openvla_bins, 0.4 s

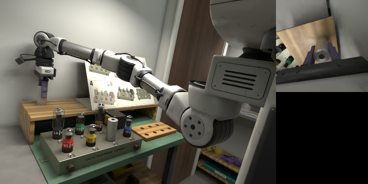R -413 6 760, -16 96 21, -65 -26 71, 38. Base. Camera 385, 16 -97 -20

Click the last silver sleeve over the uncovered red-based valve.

132 108 123 128 128 128 64 128 128 128
